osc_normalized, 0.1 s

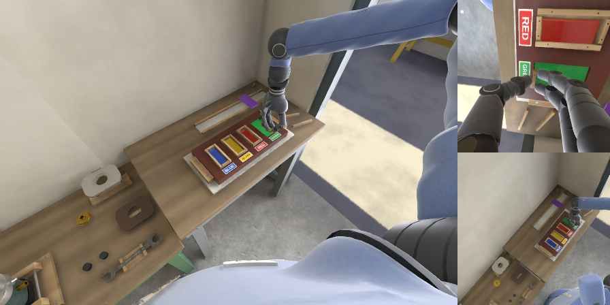R 693 -358 86, -10 -6 -99, 89 44 -11, 5, tips 0 -14 176, 15 15 178, -15 12 178. Base. Head -13 53. Camera 129 -24 734, 58 -13 -80, -23 -97 0

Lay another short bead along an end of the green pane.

[0.000, 0.000, 0.000, 0.000, 0.000, 0.000, 1.00, 0.000, 0.000, 0.000, 0.000, 0.000, 0.000, 0.000, 0.000, 0.000, 0.000, 0.000, 0.000, 0.000, 0.000]
